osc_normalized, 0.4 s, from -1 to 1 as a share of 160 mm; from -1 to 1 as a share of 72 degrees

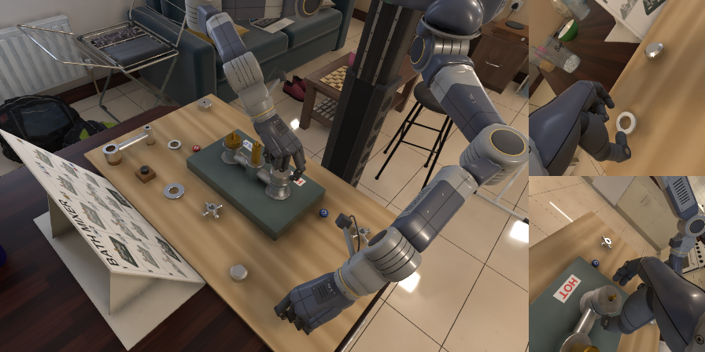R 469 86 146, 0 1 -100, -9 100 1, 61, tips 15 8 124, 23 85 125, 6 85 126, -10 40 65, -22 39 58. L 662 328 40, 1 -1 -100, -87 50 -1, 27, tips 16 -18 106, 16 -76 108, 6 -44 74, -10 -40 66, -21 -39 59. Base. Camera 938 414 713, -53 -43 -73, -68 72 7

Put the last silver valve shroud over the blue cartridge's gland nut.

[-0.002, 0.001, 0.132, 0.000, 0.000, 0.000, -0.27, 0.000, 0.000, 0.000, 0.000, 0.000, 0.000, 0.000, 0.000, 0.000, 0.000, 0.002, 0.010, -0.001, 0.005, 0.010, 0.000, 0.000, 0.000, 0.000, 0.000, 0.000, 0.43, 0.000, 0.000, 0.000, 0.000, 0.000, 0.000, 0.000, 0.000, 0.000, 0.000, 0.000, 0.000, 0.000, 0.000, 0.000, 0.000, 0.000, 0.000]
